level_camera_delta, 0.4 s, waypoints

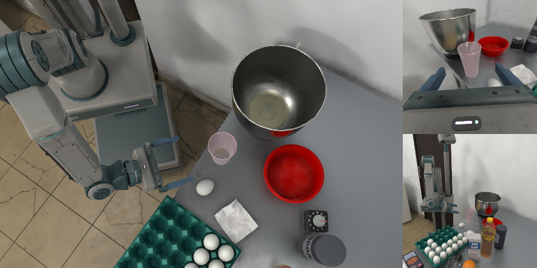R -86 862 191, 89 31 32, 34 0 -94, 110. Camera 1009, -3 96 29, 100 4 0

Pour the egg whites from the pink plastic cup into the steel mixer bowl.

done
